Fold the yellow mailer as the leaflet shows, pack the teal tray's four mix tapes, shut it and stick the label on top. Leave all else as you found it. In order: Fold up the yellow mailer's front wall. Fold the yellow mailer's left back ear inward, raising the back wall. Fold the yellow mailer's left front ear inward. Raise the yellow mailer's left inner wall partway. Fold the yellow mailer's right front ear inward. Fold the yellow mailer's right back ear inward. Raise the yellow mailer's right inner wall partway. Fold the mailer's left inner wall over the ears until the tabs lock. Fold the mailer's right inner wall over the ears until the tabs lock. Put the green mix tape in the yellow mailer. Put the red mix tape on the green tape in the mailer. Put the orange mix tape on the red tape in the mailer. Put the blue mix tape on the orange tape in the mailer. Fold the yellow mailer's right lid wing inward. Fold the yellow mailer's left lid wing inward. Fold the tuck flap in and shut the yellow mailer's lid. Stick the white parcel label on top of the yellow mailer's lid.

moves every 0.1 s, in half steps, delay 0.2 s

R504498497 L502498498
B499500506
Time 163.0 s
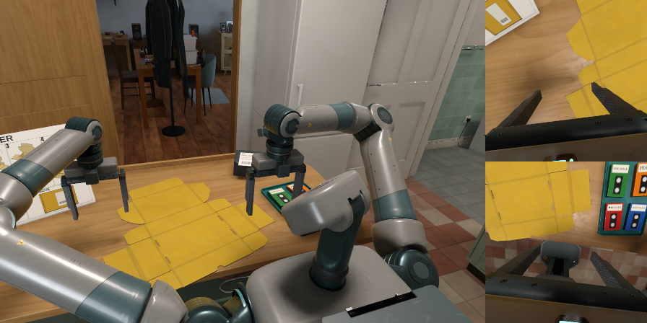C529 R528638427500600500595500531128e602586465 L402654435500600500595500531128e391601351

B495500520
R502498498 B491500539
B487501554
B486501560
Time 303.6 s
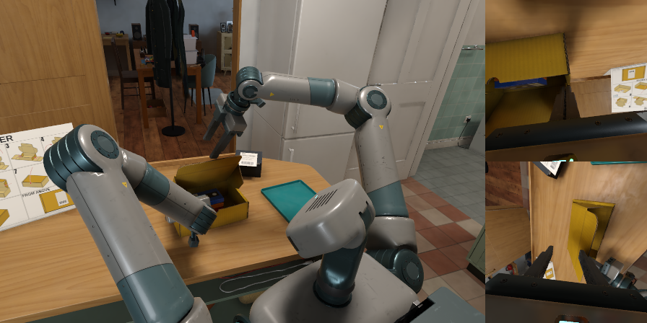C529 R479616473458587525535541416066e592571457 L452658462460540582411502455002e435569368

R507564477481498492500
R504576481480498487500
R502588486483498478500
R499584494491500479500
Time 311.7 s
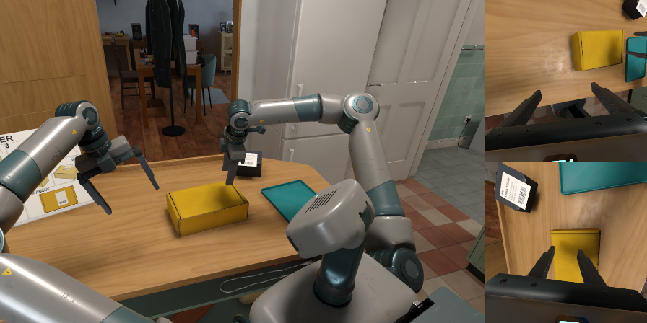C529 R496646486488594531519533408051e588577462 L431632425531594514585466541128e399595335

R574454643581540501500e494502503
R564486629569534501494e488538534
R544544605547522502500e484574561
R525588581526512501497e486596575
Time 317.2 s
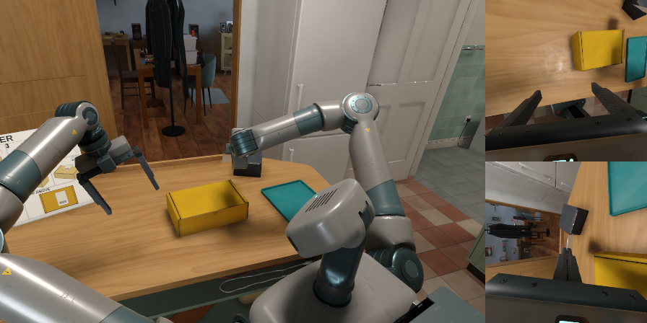C529 R500638507490557582507582443000e588577462 L432632425531594514585466541128e399595335

R424508353498464500500e442482472
R429506360498466500500
R450502400500476500500
R474502445
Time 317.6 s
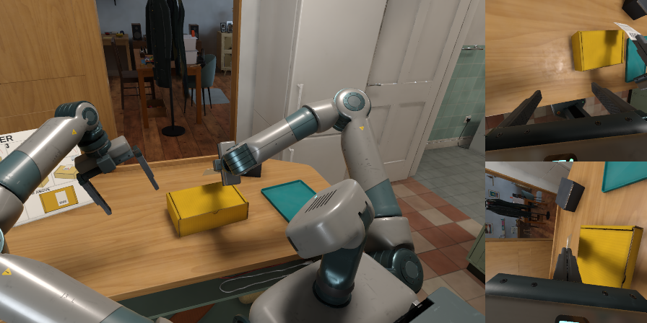C529 R484639480472557577519582446000e579573457 L431632425531594514585466541128e399595335

R494500483
hold
R504498501498498500500
hold
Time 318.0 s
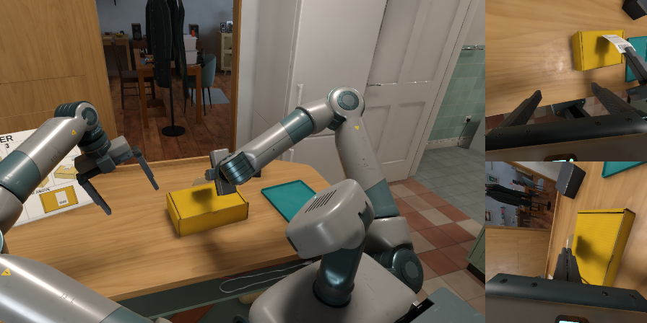C529 R479640470466557575524582448000e573571454 L431632425531594514585466541128e399595335

hold
hold
R495522509
R490542515500498500500
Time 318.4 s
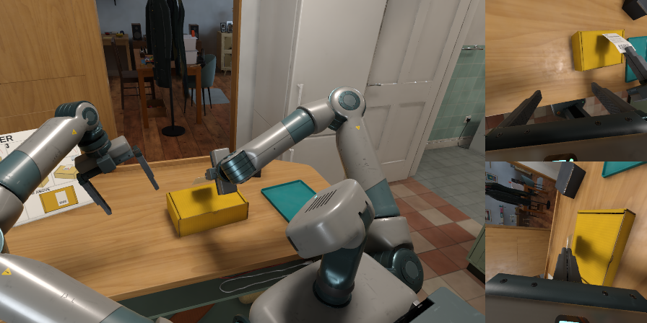C529 R479640471466558574524582448000e574571455 L431632425531594514585466541128e399595335

R495552507
R505546491
R515540476e480510503
R516540472
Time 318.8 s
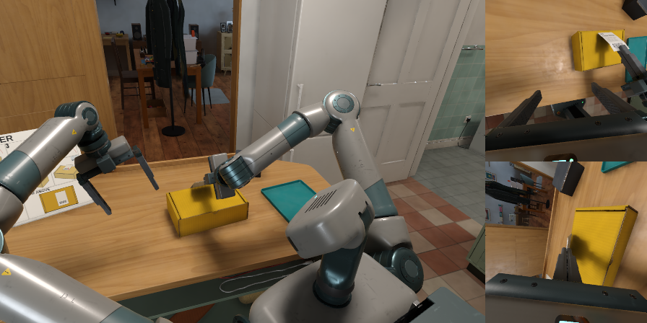C529 R478646472465558574525582448000e572574457 L431633425531594514585466541128e399595335

R515542474
R513542478
R510538485
R509530489
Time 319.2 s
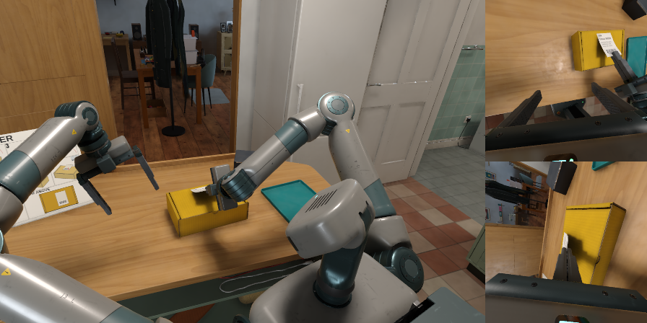C529 R480653468465557574525582448000e569576457 L431632425531594514585466541128e399595335

R507522493
R505512495
hold
R504502497
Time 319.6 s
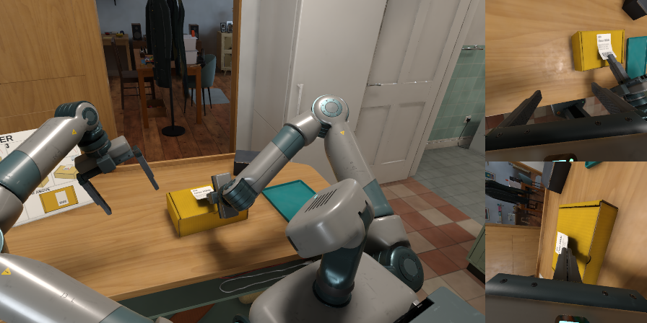C529 R481658466465557574525582448000e566578458 L431632425531594514585466541128e399595335

hold
hold
hold
R504498497500500500510
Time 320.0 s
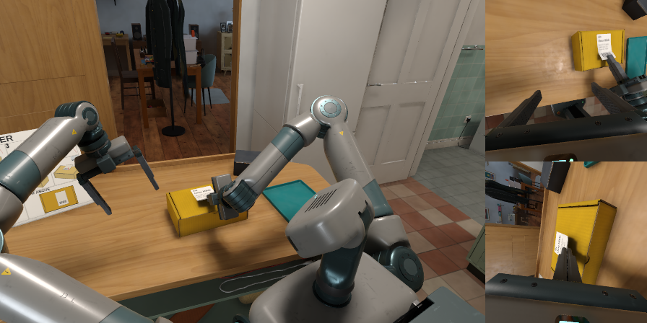C529 R481659466465557574525582448000e566579459 L431632425531594514585466541128e399595335

hold
hold
hold
R504498497
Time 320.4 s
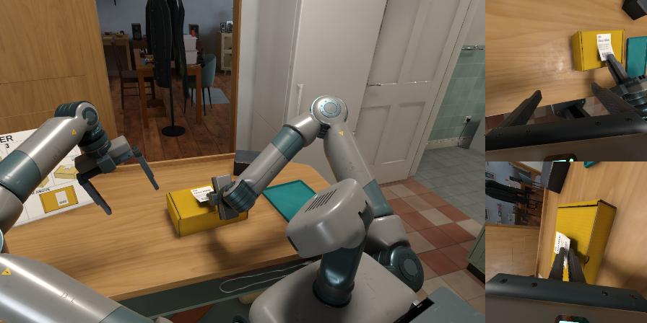C529 R481659466465558574525582448010e565579459 L431632425531594514585466541128e399595335

R509496489
R515494474
R521492459e489484481
R525490448
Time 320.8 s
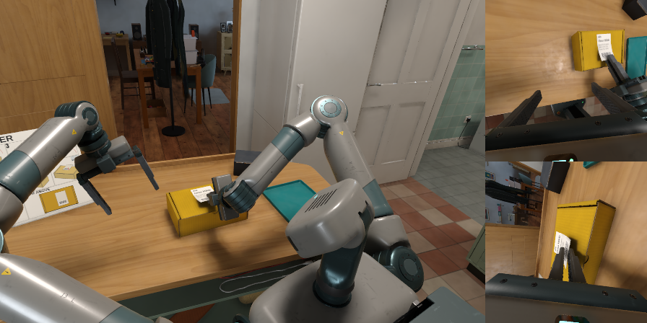C529 R481658465465558574525582448010e565579458 L431632425531594514585466541128e399595335

R529488446
R529484448
R521476463498502498500
R513472478494502497500
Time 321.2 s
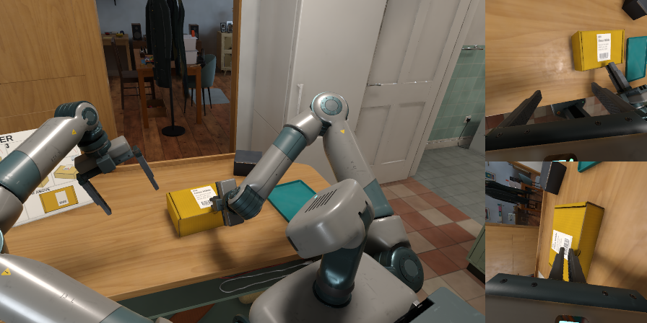C529 R485657457465557574525582448010e564576455 L431632425531594514585466541128e399595335

R507476489
R503486496496500499503
hold
R502498500
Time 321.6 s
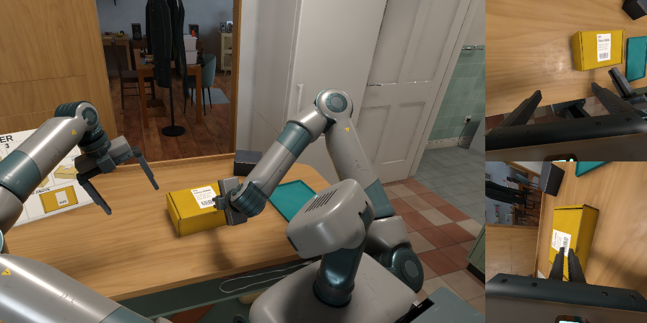C529 R487654453466560573525580446010e565572453 L431632425531594514585466541128e399595335

hold
hold
hold
hold
R504500501
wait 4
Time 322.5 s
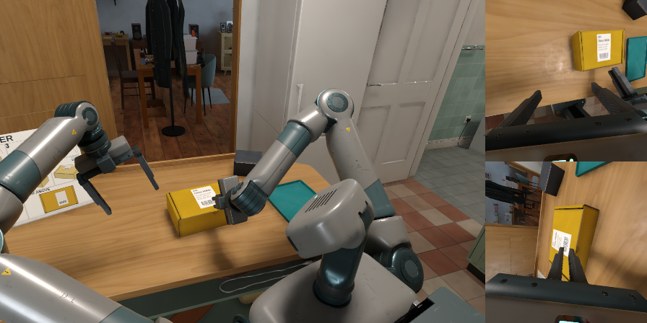C529 R487653453466560572525580446013e566572453 L431632425531594514585466541128e399595335

R476492550494500497500e519516520
R451486599489500495500e531530538
R432490638e531546550
R434500642e514552547
R444514623
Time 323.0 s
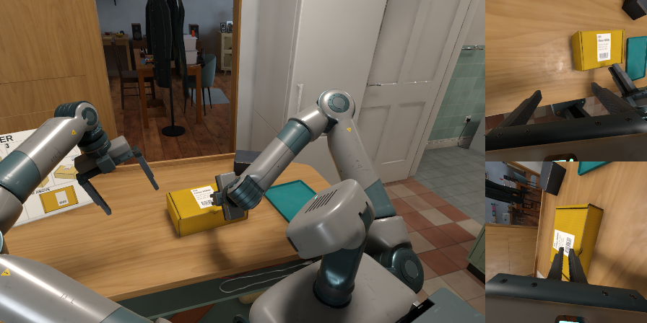C529 R483652459467562571526578444013e568574455 L431632425531594515585466541128e399595335

R457522599
R470530565
R485534540
R492536517
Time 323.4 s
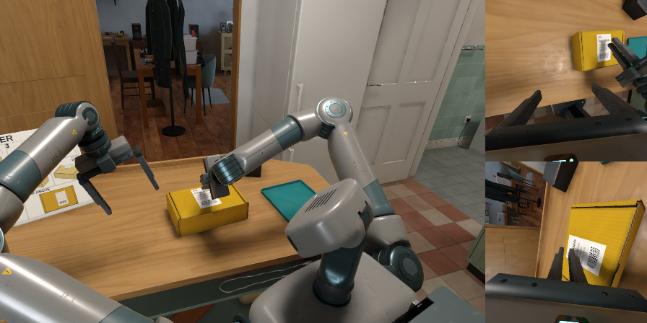C529 R473654480468565569527576441013e570582462 L431633425531594514585466541128e399595335

R499534506
R502526500500500500500
R504512499
R504498497
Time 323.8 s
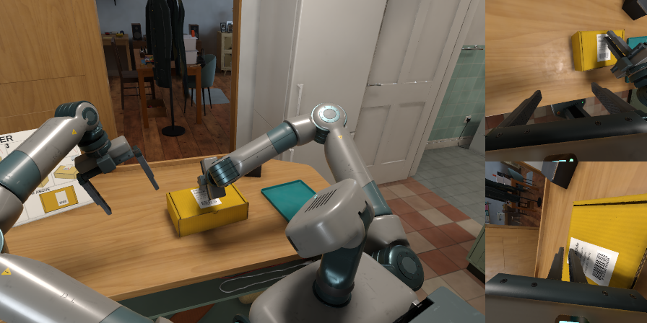C529 R471660486468564569527577442013e568587465 L431632425531594514585466541128e399595335

R507486491
R522484465e504478487
R534488439
R532504439
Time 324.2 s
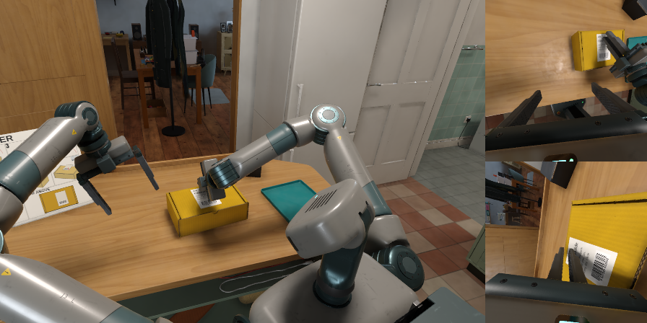C529 R471660486468564570527577442013e568587465 L431633425531594514585466541128e399595335

R519518463
R506522487
R502514500
R504496499
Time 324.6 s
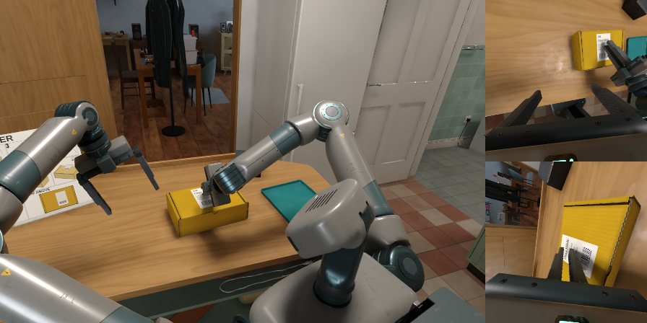C529 R475660477467564570527577442013e568584463 L432632425531594515585466541128e399595335

R507484493
R520482465
R534486439e500476482
R532504439
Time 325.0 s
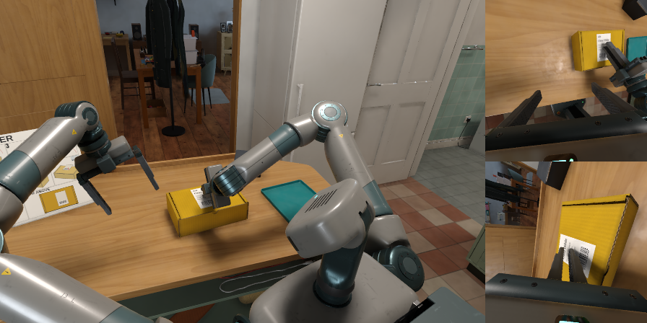C529 R475660477468564570527577442013e568584463 L431633425531594514585466541128e399595335

R521520463
R506522487
R502514500
R504494499
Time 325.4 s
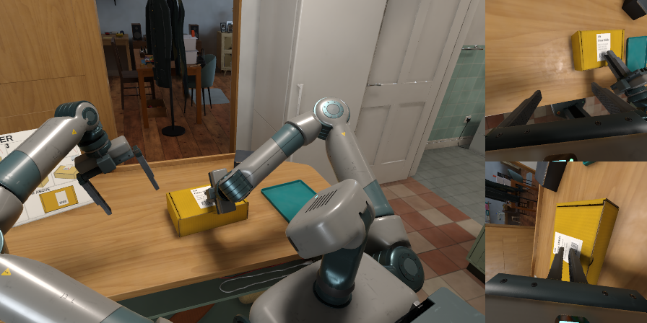C529 R479660468467564570527577442013e567581461 L431632425531594515585466541128e399595335

R508476497498498498500
R531444494492492489500
R559414492487484480500
R596404495479474464500
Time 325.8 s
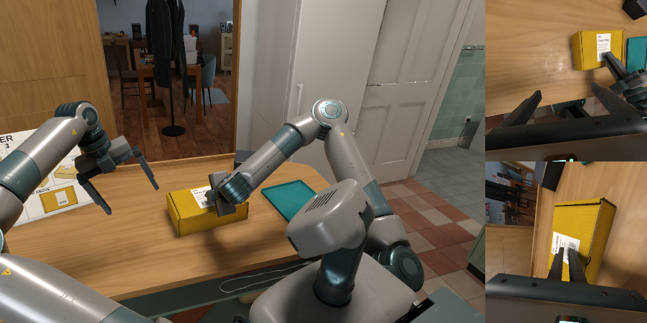C529 R480660468468564569528576442013e567581461 L431633425531594514585466541128e399595335

R620410504474464453514
R629424513471454447500e657496509
R628432523468444446529e641514513
R627436529468438444500
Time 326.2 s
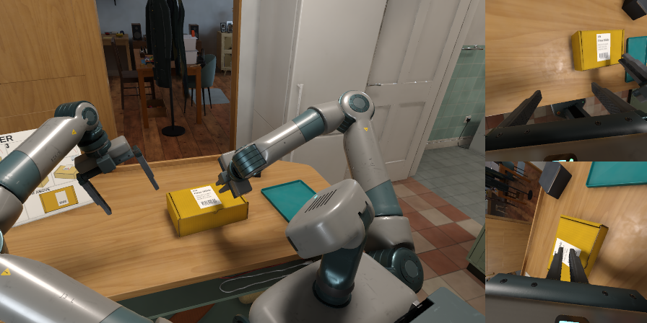C529 R492646467471576559546565440028e587575460 L432632425531594515585466541128e399595335

R622438534468434446536
R592454526476450459500
R552474515
R519490504495490491500
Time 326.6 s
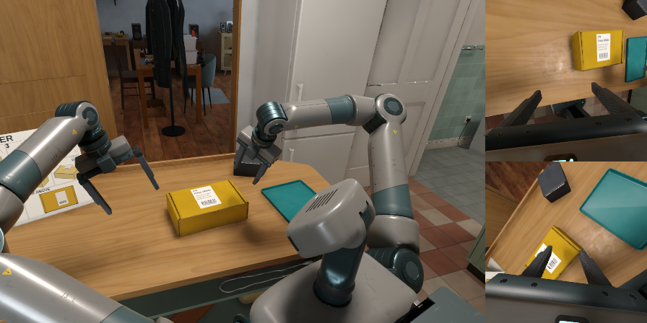C529 R512636471482591536580535452087e608578462 L432632425531594514585466541128e399595335

R504498499499498496536
hold
hold
hold
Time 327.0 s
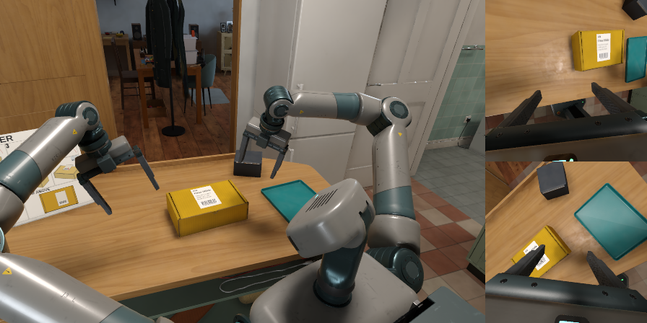C529 R519632473486595528589524461107e612579463 L432632425531594514585466541128e399595335

hold
hold
hold
hold
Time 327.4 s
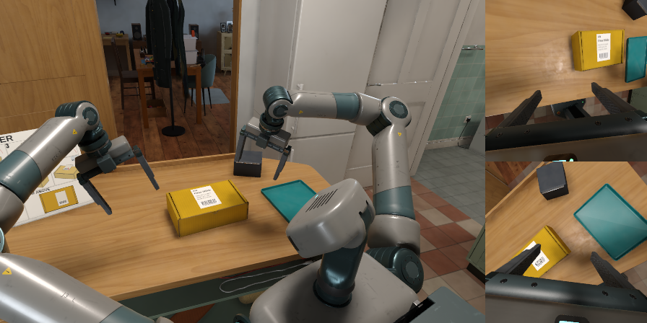C529 R519632473487595528589524461128e611579463 L432632425531594514585466541128e399595335

hold
hold
hold
hold
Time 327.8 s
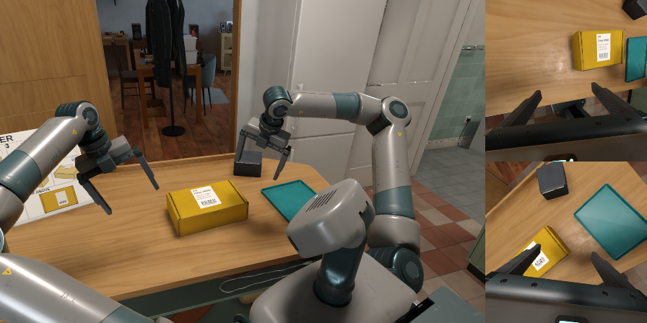C529 R519632473487595528589524461128e611579463 L431632425531594514585466541128e399595335

done
